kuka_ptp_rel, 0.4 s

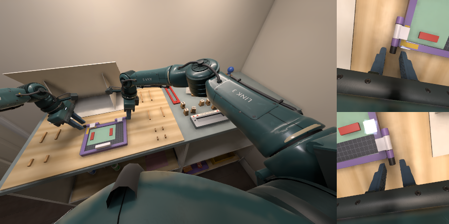R joints 91 -3 -111 50 -65 63 136, 560 68 905, 0 26 -97, 100 0 1, 28. L joints 99 43 -124 68 -56 63 104, 557 295 905, 0 -26 -97, -100 -1 0, 28. Torso joints 412. Base. Camera 107 -22 1342, 67 -20 -71, -28 -96 0

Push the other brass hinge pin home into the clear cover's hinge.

R: PTP_REL {A1 6.16, A2 7.52, A3 1.46, A4 8.71, A5 1.19, A6 3.06, A7 1.03}
L: PTP_REL {A1 5.32, A2 3.40, A3 0.55, A4 -1.79, A5 0.78, A6 7.47, A7 -3.31}
